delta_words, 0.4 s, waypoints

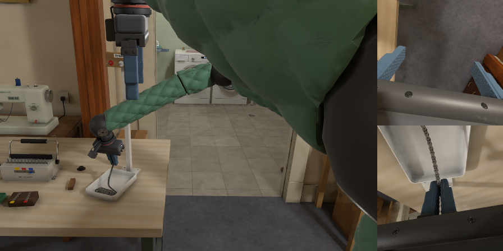R -297 606 1116, 9 93 36, -97 0 24, 5. L -95 130 541, 0 100 0, 8 0 -100, 110. Camera 705, 1 36 93, 100 -3 0

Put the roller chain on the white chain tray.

R left 3 down 48 near 10 tipnear 16 tipleft 4 close 5 L away 1
